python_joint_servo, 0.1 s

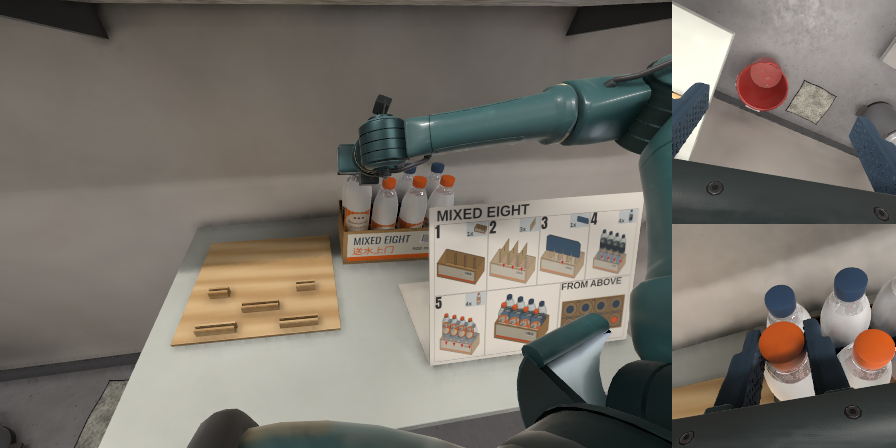R joints 120 50 -120 117 -133 73 95, 563 -264 264, 78 -25 -57, -30 -95 0, 31. L joints 30 115 -5 121 123 -100 26, 272 396 329, 0 0 -100, 0 100 0, 110. Torso joints 394. Base. Head -21 39. Camera 110 -31 514, 73 -28 -63, -36 -93 0
right.servo_j([2.102, 0.879, -2.096, 2.048, -2.319, 1.266, 1.650])
right.gripper.move(0.031)
left.servo_j([0.530, 2.014, -0.093, 2.112, 2.152, -1.751, 0.454])
left.gripper.move(0.110)
torso.move(0.394)
base.move(0.000, 0.000, 0.000)
head.move(-0.370, 0.676)

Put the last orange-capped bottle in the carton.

right.servo_j([2.045, 0.870, -2.121, 2.055, -2.390, 1.255, 1.708])
right.gripper.move(0.000)
left.servo_j([0.537, 2.014, -0.098, 2.113, 2.151, -1.752, 0.453])
